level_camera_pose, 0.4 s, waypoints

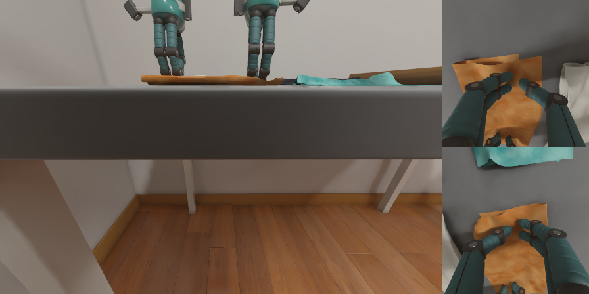R 69 -16 333, 0 100 -1, -5 -1 -100, 10, tips 0 -14 145, 12 13 146, -12 13 146. L -99 -17 365, 0 100 -1, 5 1 100, 10, tips 0 14 145, 12 -13 147, -12 -13 146. Base. Head 0 23. Camera 2, 0 39 92, 100 0 0
R517496333500600499495499400010t500500500i500500500m500500500 L475496341500600499505501600010t500500500i500500500m500500500 B500500500 E500500

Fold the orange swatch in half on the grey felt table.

R517497333501600499495499400011t500499501 L475492340500600499505501600010 B500501500
